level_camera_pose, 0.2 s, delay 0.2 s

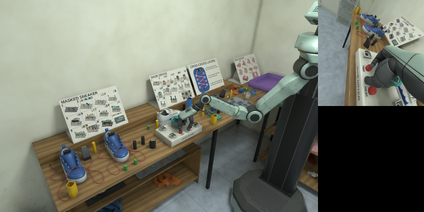R 172 861 1267, -5 100 0, -99 -5 -11, 20, tips 19 28 148, 20 84 150, 8 52 88, -13 48 79. Base. Camera 952, -1 47 88, 100 1 0
R543715567495600500401495489020t500500500i500500500m500500500r500500500 B500500500

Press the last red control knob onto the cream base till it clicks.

R543720567495600500401495489021t500499500m500501501
